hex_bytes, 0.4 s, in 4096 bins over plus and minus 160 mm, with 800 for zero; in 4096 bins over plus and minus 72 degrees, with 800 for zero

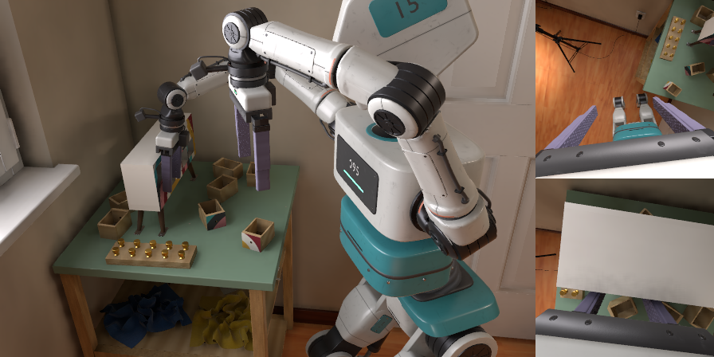R -300 731 1290, -13 99 2, 16 0 99, 70. L -44 468 872, 0 100 0, -27 0 96, 128. Base. Camera 1630, -2 49 87, 100 4 0

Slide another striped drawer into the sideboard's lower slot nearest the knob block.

81480880380080080073E800800800800800800000800800800
